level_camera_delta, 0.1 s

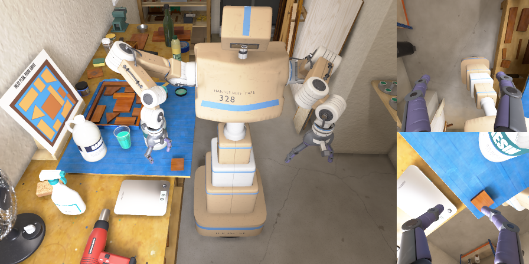R -190 923 754, -1 100 0, 71 1 70, 74, tips 0 -46 146, 0 45 147. L 368 771 598, 0 100 0, -100 0 1, 126, tips 0 75 146, 0 -74 147. Base. Camera 1056, -2 72 69, 100 3 0

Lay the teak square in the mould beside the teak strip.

R523514508500474500501t500499500i500501500 L500501500 B500500500
